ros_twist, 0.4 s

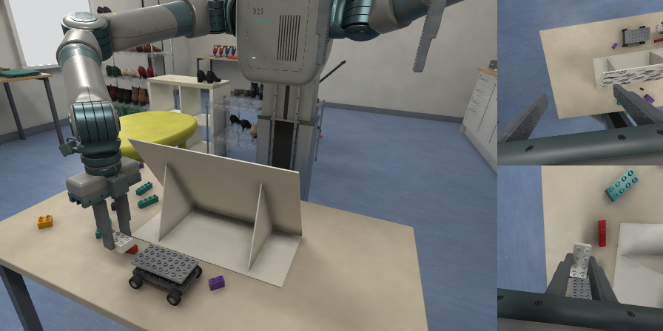R 689 -146 832, 0 -1 -100, -99 12 0, 31. L 551 286 1215, 0 0 -100, 0 -100 0, 128. Base. Camera 1050 301 1249, -84 -34 -42, -39 92 3

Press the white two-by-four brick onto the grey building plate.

right_twist: {linear: {x: -0.025, y: 0.192, z: 0.003}, angular: {x: -0.01, y: 0.00, z: 0.18}}
right_gripper: {position: 0.014}
left_twist: {linear: {x: 0.000, y: 0.001, z: 0.000}, angular: {x: 0.00, y: 0.00, z: 0.00}}
left_gripper: {position: 0.128}
cmd_vel: {linear: {x: 0.000, y: 0.000}, angular: {z: 0.000}}
